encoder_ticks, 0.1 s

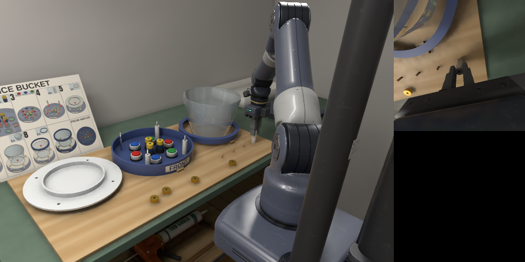R joints 45 52 75 0 53 -45, 426 -367 63, 0 0 -100, 1 -100 0, 17. Torso joints 549. Base. Camera -206 607 583, 64 -64 -42, -69 -72 4
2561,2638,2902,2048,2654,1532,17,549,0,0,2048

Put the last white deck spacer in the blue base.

2560,2627,2903,2048,2664,1531,0,549,0,0,2048
